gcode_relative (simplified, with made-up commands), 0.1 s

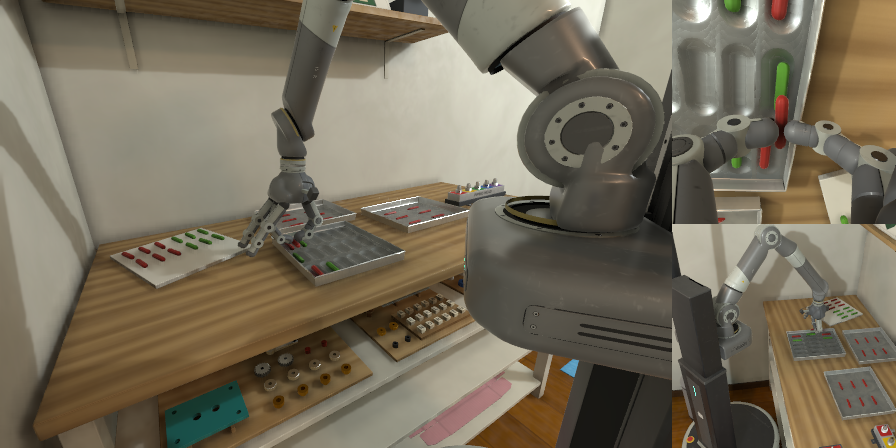R 558 -166 44, 5 7 -100, 56 82 9, 4, tips 0 -17 158, 30 115 165, 0 10 160, -30 115 165. Base. Camera 177 454 332, 37 -87 -32, -92 -38 -3

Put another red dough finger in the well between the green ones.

G91 G1 X-12.8 Y-6.7 Z-6.3 A0.1 B-0.3 C-1.1 S0.0
